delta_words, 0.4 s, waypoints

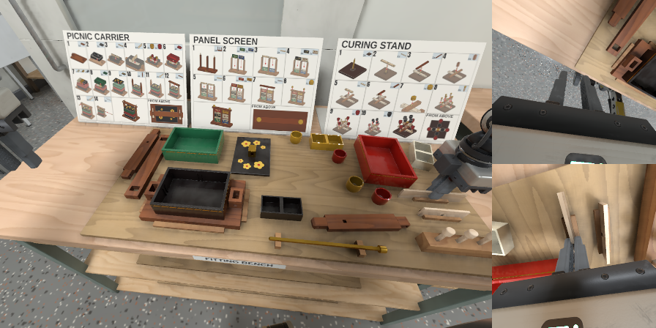R 461 411 299, 0 100 0, -10 0 -99, 4. L -395 257 255, 1 100 -1, 98 0 18, 24. Base. Head -10 46. Camera 451, 0 72 69, 100 0 0

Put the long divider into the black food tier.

R left 1 up 14 tipaway 0 close 4 L right 0 B500500500 E500500
